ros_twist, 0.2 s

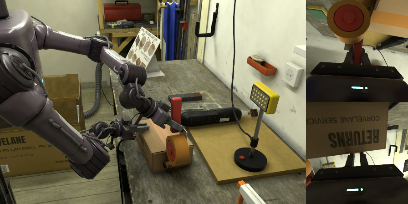R 498 111 116, 97 15 -21, -16 99 0, 15. L 555 -88 234, 78 -10 -62, 5 99 -10, 22. Base. Camera 192 -799 765, 31 82 -48, 94 -34 1

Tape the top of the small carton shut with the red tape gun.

right_twist: {linear: {x: 0.000, y: -0.002, z: 0.000}, angular: {x: 0.00, y: 0.00, z: 0.00}}
right_gripper: {position: 0.015}
left_twist: {linear: {x: 0.000, y: 0.004, z: 0.004}, angular: {x: 0.00, y: 0.00, z: 0.00}}
left_gripper: {position: 0.001}
cmd_vel: {linear: {x: 0.000, y: 0.000}, angular: {z: 0.00}}
